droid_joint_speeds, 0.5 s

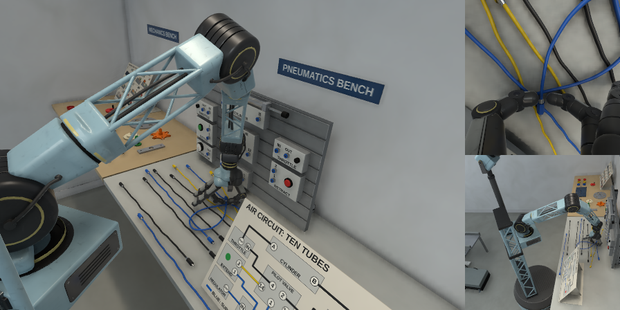R joints 37 60 27 98 -42 33 -95, 704 -186 14, -1 3 -100, -34 94 4, 12, tips 0 -19 157, 30 125 157, 0 17 160, -30 124 158. Torso joints 603. Base. Camera -202 -471 769, 84 25 -49, 31 -95 5

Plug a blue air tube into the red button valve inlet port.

[0.00, 0.00, 0.00, 0.00, 0.00, 0.00, 0.00, 0.97, 0.000, 0.005, -0.002, 0.000, 0.000, 0.000, 0.000, -0.010, 0.000, 0.000, 0.000, 0.000, 0.000, 0.000, 0.000, 0.000]
